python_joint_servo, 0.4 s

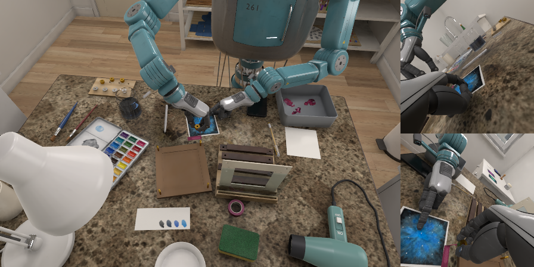R joints 66 36 -58 75 91 -70 -55, 556 -171 69, 0 0 -100, 15 99 0, 7, tips 15 35 125, 26 55 127, 7 58 127. L joints 33 10 -55 94 28 -44 -4, 452 -96 -11, 16 -26 -95, -50 81 -31, 0, tips 32 -78 94, 29 -110 121, 6 -40 64. Torso joints 257. Base. Camera 1035 -75 672, -59 -11 -80, -17 98 0
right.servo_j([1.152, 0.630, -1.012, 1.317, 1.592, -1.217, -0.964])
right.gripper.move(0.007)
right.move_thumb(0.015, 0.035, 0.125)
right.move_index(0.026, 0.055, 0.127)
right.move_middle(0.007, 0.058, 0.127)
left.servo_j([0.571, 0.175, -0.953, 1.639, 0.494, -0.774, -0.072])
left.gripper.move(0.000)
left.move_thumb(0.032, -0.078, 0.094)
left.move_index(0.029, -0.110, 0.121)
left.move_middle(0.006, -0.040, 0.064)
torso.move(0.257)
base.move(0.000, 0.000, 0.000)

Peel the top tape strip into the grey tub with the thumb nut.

right.servo_j([1.188, 0.656, -0.986, 1.294, 1.625, -1.275, -0.993])
right.gripper.move(0.000)
right.move_thumb(0.016, 0.050, 0.121)
right.move_index(0.023, 0.047, 0.124)
right.move_middle(0.006, 0.049, 0.123)
left.servo_j([0.573, 0.172, -0.954, 1.633, 0.491, -0.782, -0.071])
left.move_index(0.029, -0.106, 0.123)
left.move_middle(0.006, -0.039, 0.064)
